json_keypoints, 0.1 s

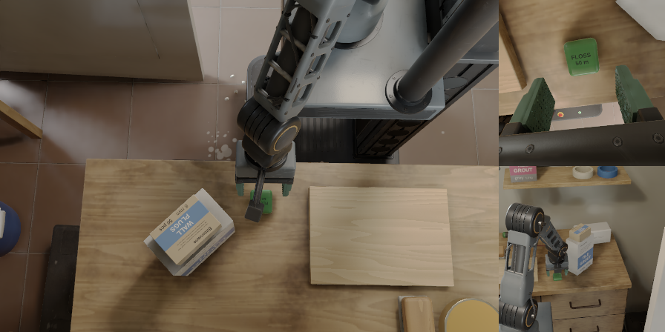R 218 357 63, 0 30 -95, 100 1 1, 68. Camera 249 519 924, -1 -22 -98, -100 -2 1
{"arm": {"points": [218.1, 320.5, 177.7, 174.3, 356.2, 63.0, 262.7, 356.8, 63.5]}}

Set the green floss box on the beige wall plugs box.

{"arm": {"points": [219.3, 331.6, 160.6, 175.1, 368.1, 46.3, 263.5, 367.1, 46.0]}}
